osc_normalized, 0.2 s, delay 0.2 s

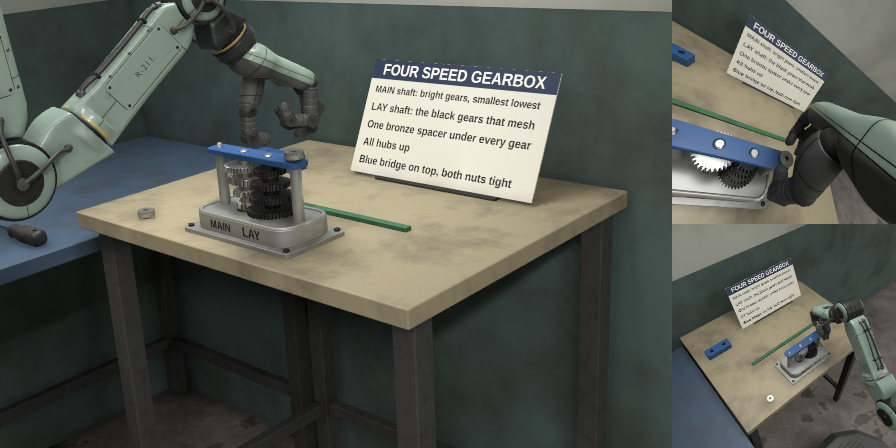R 511 -73 157, 1 -1 -100, 95 -30 1, 23, tips 22 27 129, 22 85 131, 8 52 89, -13 48 80. Base. Camera -427 -1104 494, 67 67 -32, 69 -72 -6

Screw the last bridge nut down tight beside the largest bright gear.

[-0.073, 0.287, -0.001, 0.009, -0.005, 0.139, 0.60, 0.000, 0.000, 0.000, 0.000, 0.000, 0.000, 0.000, 0.000, 0.000, 0.000, 0.000, 0.000, 0.000, 0.000, 0.000]
